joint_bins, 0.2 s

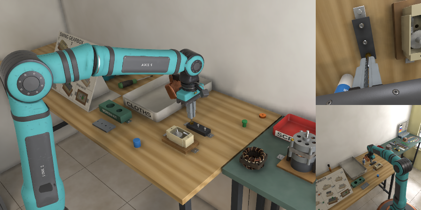R joints 13 3 105 0 72 -105, 655 -141 60, 0 0 -100, -100 -2 0, 4. Camera -139 -850 762, 57 64 -52, 71 -70 -9

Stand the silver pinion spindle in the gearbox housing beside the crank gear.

128 128 126 128 130 128 0
